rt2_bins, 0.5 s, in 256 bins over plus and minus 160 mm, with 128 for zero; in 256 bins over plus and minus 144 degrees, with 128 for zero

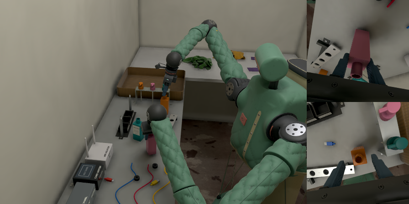R 465 -415 154, 19 -10 -98, -45 -89 0, 63. L 638 -69 100, 1 -44 -90, 100 2 0, 41. Camera 916 1032 948, -22 -84 -50, -97 25 0

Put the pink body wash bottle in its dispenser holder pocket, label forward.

0 128 128 128 128 128 128 107 128 122 201 128 128 126 171
